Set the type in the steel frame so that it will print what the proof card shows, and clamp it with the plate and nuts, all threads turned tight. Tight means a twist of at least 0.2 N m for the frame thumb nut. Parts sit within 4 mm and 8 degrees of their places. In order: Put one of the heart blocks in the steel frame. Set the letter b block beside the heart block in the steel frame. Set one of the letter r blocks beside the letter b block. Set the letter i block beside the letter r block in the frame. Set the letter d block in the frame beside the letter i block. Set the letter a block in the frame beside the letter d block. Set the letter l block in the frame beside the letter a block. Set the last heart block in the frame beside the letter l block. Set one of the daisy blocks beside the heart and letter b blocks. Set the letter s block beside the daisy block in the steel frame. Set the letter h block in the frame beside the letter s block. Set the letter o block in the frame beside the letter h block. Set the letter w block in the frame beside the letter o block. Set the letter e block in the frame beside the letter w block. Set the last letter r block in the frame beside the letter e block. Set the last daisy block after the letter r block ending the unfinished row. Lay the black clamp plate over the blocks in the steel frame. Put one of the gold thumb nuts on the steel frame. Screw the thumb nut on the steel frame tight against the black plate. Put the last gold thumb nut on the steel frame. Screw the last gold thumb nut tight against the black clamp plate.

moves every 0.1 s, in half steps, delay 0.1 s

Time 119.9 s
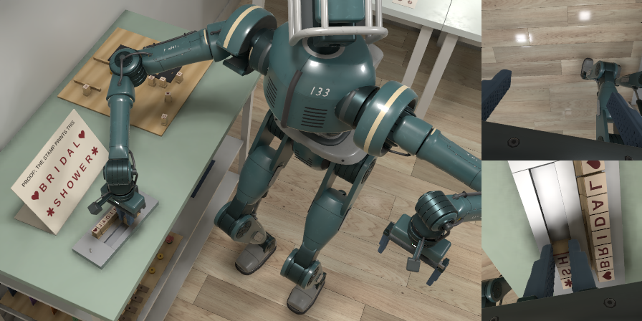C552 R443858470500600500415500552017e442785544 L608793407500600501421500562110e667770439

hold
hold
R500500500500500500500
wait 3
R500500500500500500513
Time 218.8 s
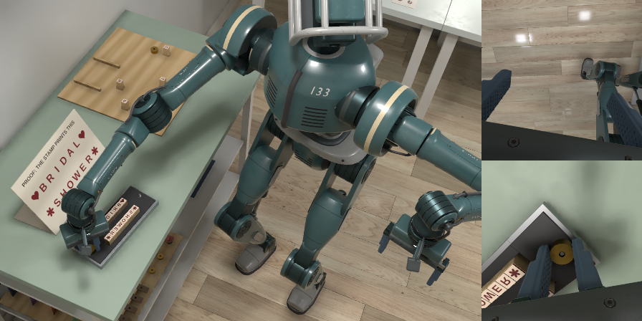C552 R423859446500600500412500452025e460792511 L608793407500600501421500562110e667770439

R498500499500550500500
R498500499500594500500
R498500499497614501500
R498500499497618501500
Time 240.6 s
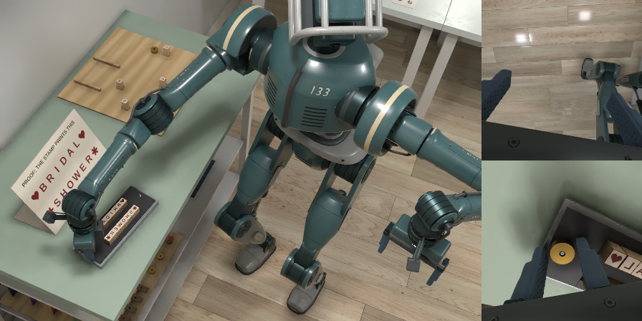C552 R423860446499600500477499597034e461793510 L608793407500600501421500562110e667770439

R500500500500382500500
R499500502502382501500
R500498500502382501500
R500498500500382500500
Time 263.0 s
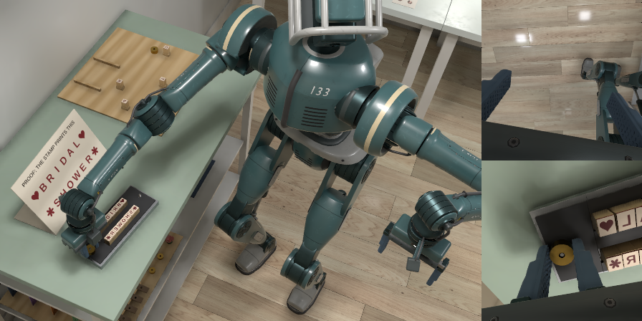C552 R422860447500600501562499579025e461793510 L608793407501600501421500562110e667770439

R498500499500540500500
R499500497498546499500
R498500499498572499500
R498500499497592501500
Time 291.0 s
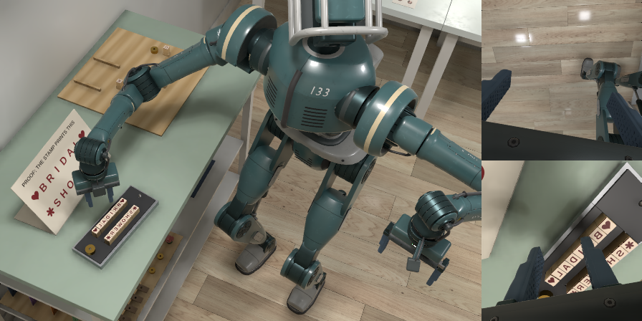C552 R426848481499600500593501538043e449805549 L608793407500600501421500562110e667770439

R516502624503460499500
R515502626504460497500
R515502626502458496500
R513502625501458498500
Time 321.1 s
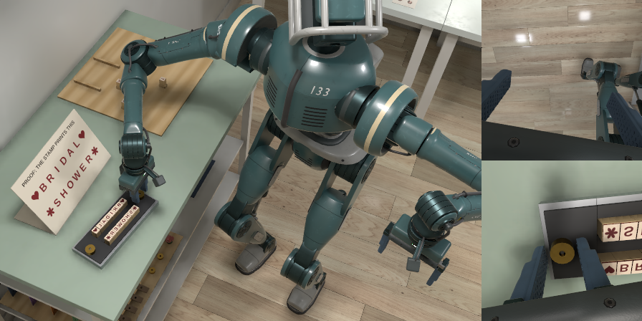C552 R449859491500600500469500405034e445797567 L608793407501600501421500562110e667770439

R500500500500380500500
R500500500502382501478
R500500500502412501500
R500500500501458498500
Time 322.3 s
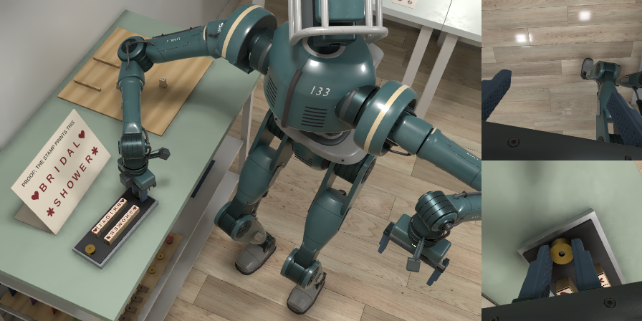C552 R449859491500600500568500427023e444794566 L608793407501600501421500562110e667770439

R499500502500608500500
R499500502500618500500
R499500502500622500500e509520505
R499500502500620500500
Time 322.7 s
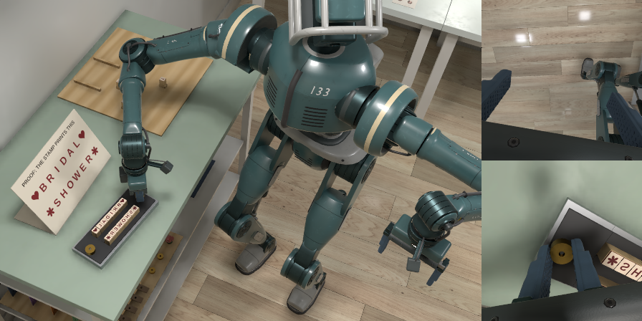C552 R449859491500600500507500400023e445796566 L608793407501600501421500562110e667770439

R499500502500620500500
R499500502499620502500
R499500502499620502500
R499500502500620500500
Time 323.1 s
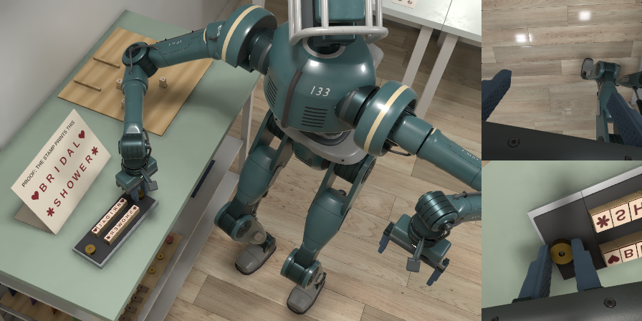C552 R449859491500600500428500431023e447800567 L608793407501600501421500562110e667770439

R499500502500620500500
R499500502499620502500
R499500502499622502500
R500498500499620502500
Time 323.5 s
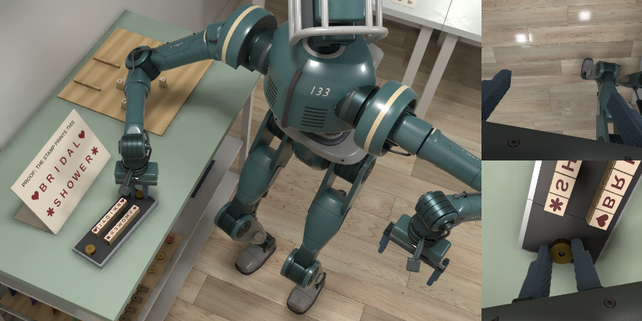C552 R449859491500600500401500511023e448804567 L608793407501600501421500562110e667770439

R500498500500618500500
R500498500500618500500e517528497
R500498500499590502500
R500498500499542502500
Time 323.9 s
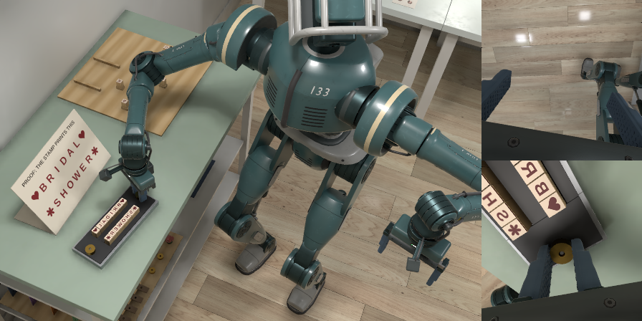C552 R449859491500600500446500584023e451809566 L608793407501600501421500562110e667770439

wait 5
R500496500
hold
hold
R500496500500500500511
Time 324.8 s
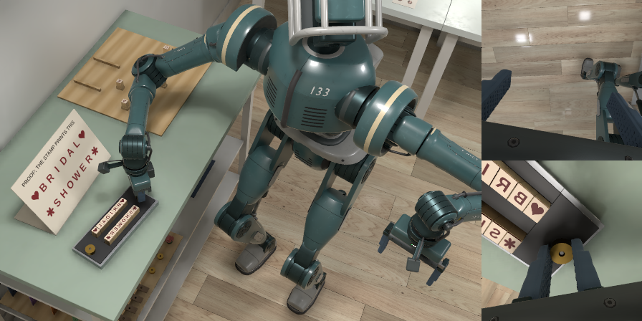C552 R449859491500600500462500592023e452810566 L608793407501600501421500562110e667770439

hold
hold
hold
R500502500500488500500
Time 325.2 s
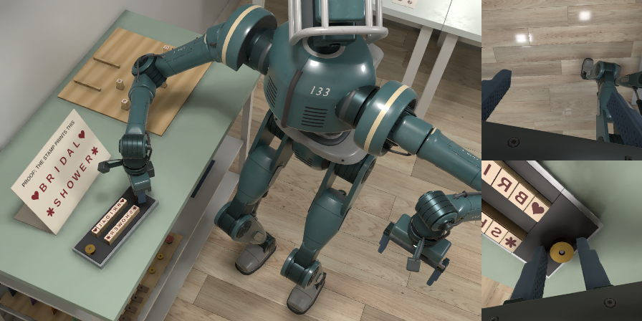C552 R449858491500600500462500592034e452810566 L608793407501600501421500562110e667770439

R500502500500446500500
R500500500500406500500
R502500501500386500500
R502500501501380498500
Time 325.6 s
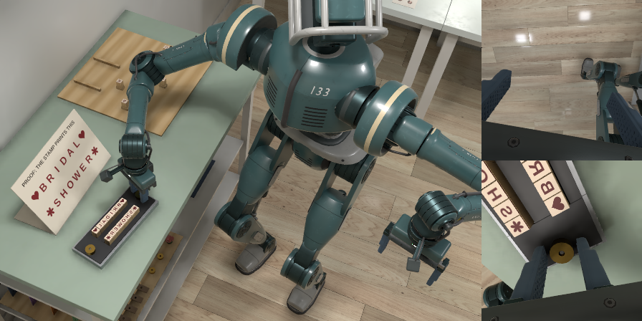C552 R449858491499600500424500565034e451807567 L608793407501600501421500562110e667770439

R499500502503380499500
R499500502502382501500
R500500500500382500500
R502500501501382498500
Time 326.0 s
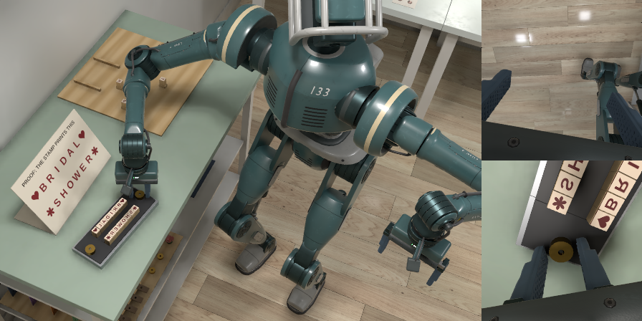C552 R449858491499600500402499483034e448803567 L608793407501600501421500562110e667770439

R500500500500382500500
R500500500500382500500
R500500500501382498500
R500500500501382498500
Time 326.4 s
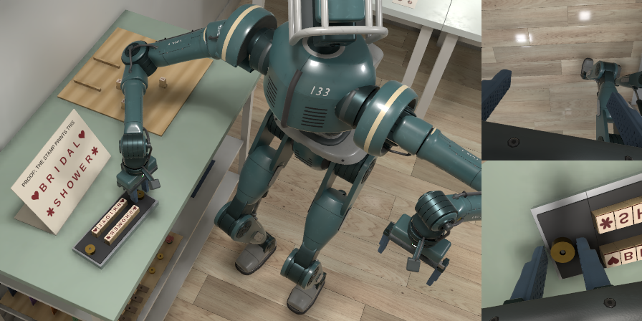C552 R449858491500600500450500413034e446799567 L608793407501600501421500562110e667770439

R500500500500380500500
R500500500500380500500
R500500500500384500500
R500500500500394500478
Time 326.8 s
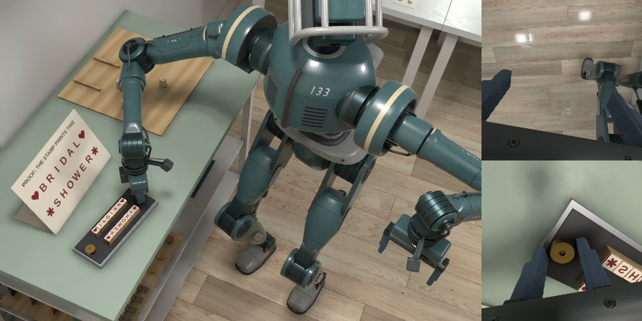C552 R449858491500600500535500406034e445796566 L608793407501600501421500562110e667770439

R500500500500436500500
R502500501500476500500
hold
R499500502502512501500
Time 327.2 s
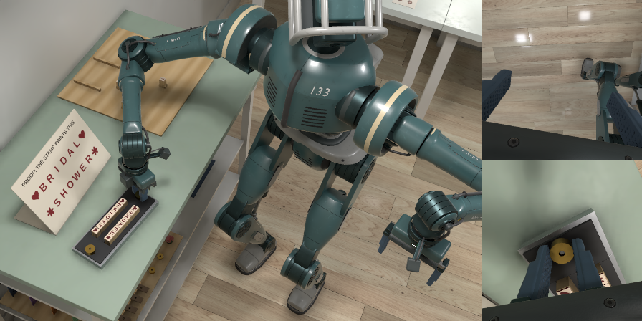C552 R449858491500600499568499427025e444794566 L608793407501600501421500562110e667770439

R499500502500554500500
R499500502500596500500
R499500502500616500500
R499500502500618500500
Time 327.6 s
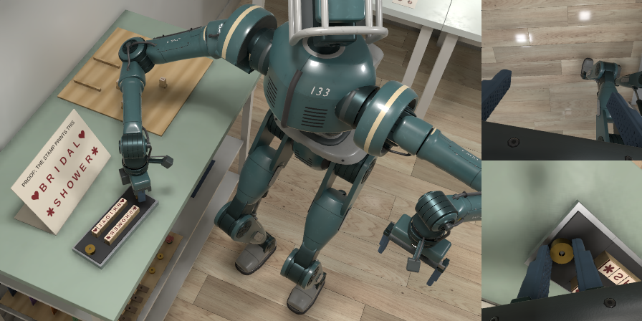C552 R449858491500600500528500404025e444795566 L608793407501600501421500562110e667770439

R499500502500620500500
R499500502500620500500
R499500502500622500500
R499500502500618500500
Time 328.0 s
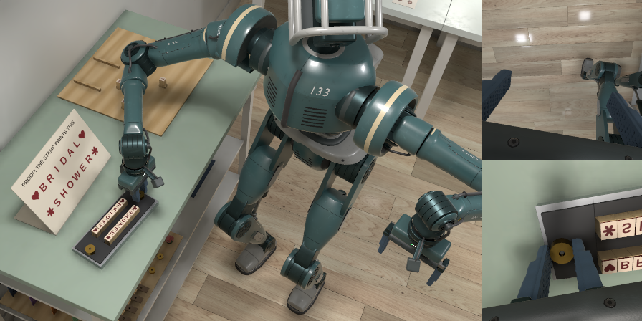C552 R449859491500600500444500417025e446798566 L608793407501600501421500562110e667770439

R499500502500620500500
R499500502499622502500e512524504
R499500502499620502500
R499500502500618500500
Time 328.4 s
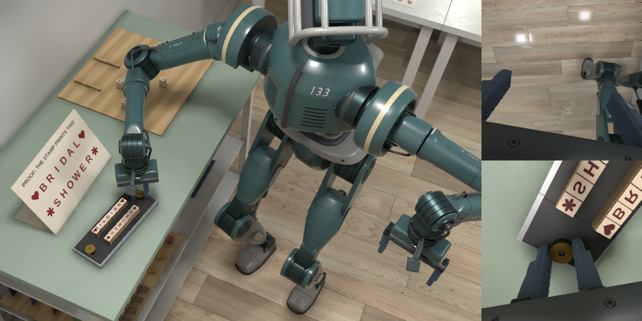C552 R449859491500600500400500490025e448802567 L608793407501600501421500562110e667770439

R499500502500618500500
R499498502500620500500
R500498500500620500500
R498498499499608502510
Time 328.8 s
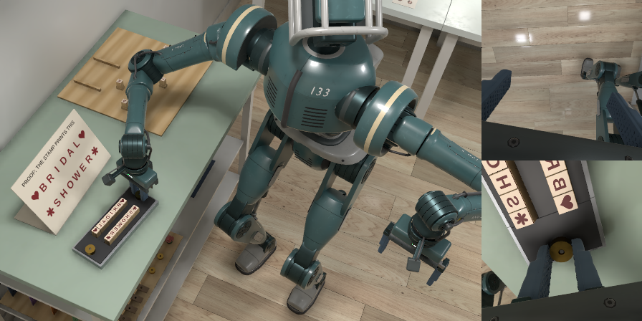C552 R449859491500600500429500570024e450806567 L608793407500600501421500562110e667770439

R498500499499564502500
R498500499499524502500
R500500500500504500500
R500500500500490500500
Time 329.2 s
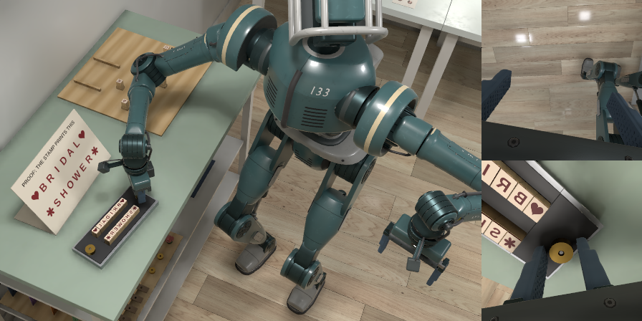C552 R449859491499600500462500592034e452809567 L608793407501600501421500562110e667770439

R500500500500446500500
R502500501500404500500
R500500500500386500500
R500500500502382501500
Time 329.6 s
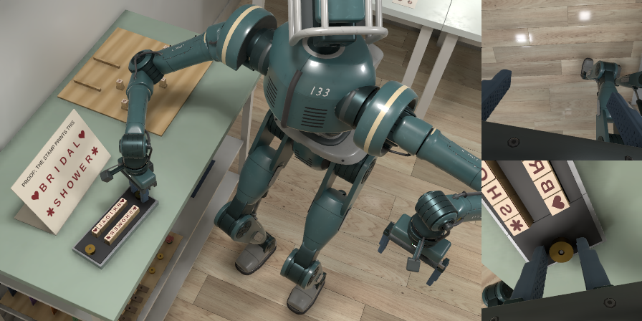C552 R449858491500600500424500565034e450807567 L608793407501600501421500562110e667770439

R500500500503380499500
R500500500501380498500
R500500500500382500500
R500500500500382500500
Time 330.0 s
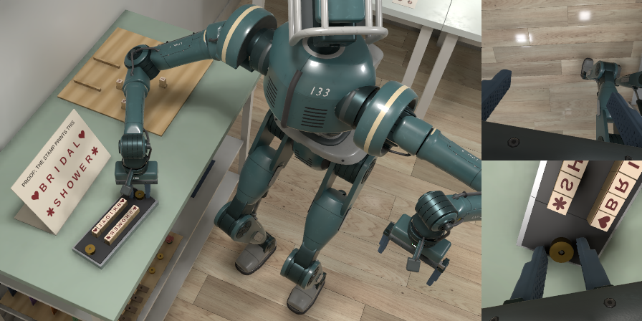C552 R449859491500600500401500483034e448802567 L608793407501600501421500562110e667770439

R500500500500380500500
R500500500500382500500
R502500501500382500500
R502500501503382499500
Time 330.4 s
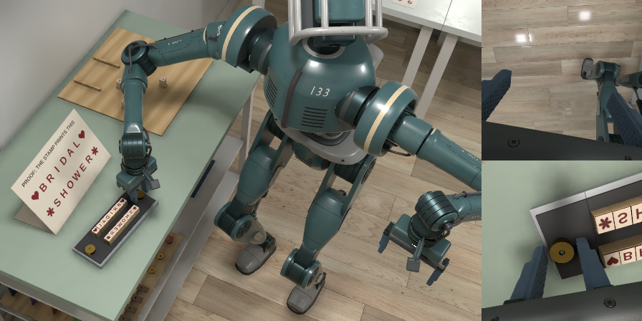C552 R449859491500600499450499414034e446799567 L608793407501600501421500562110e667770439

R500500500503382499500
R500500500500380500500
R499500502500382500500
R500500500500392500478
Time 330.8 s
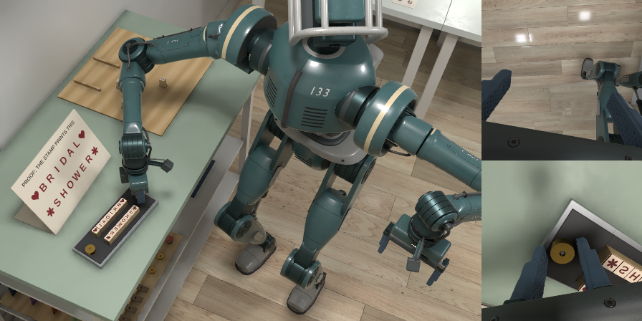C552 R449859491500600500535500406034e444796566 L608793407501600501421500562110e667770439

R500500500501436498500
R500500500500476500500
hold
R500500500500512500500
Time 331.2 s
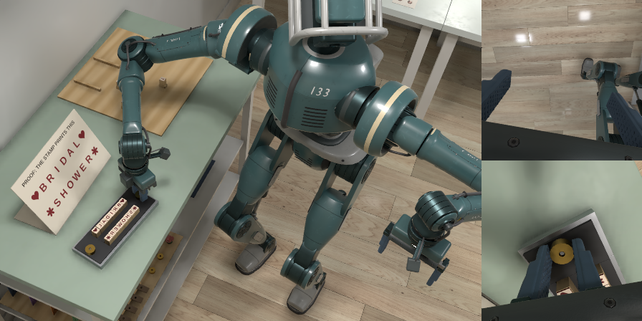C552 R449859491500600500568500427025e444794566 L608793407501600501421500562110e667770439

R500500500500554500500
R500500500500596500500
R499500502500614500500
R497500501500618500500
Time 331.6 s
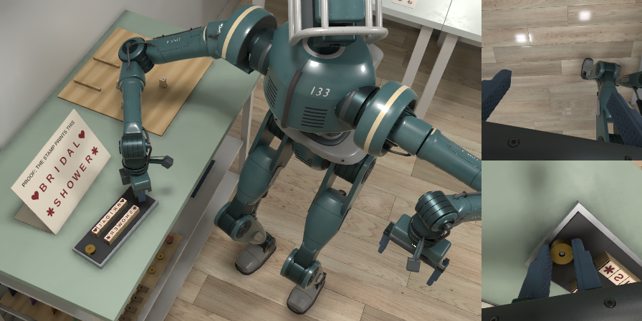C552 R450859491500600500527500404023e444795566 L608793407501600501421500562110e667770439

R497500501500620500500
R497500501500614500500
R499500502500584500500
R498500504500556500500
